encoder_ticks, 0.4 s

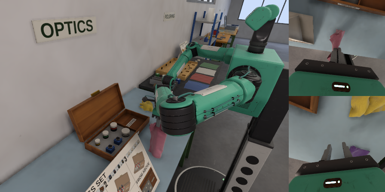R joints 87 25 -119 103 -101 61 -129, 515 -87 117, 1 0 -100, 50 -87 0, 36. L joints 93 67 -112 131 -102 74 -115, 411 296 225, 0 0 -100, 0 -100 0, 2. Torso joints 776. Base. Camera 155 1039 829, 38 -79 -48, -88 -46 6
3037,2336,699,3217,899,2745,581,36,3107,2812,769,3541,885,2895,744,2,776,0,0,2048

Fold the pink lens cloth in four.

3036,2336,698,3217,898,2745,581,36,3075,2722,756,3533,848,2868,837,0,776,0,0,2048
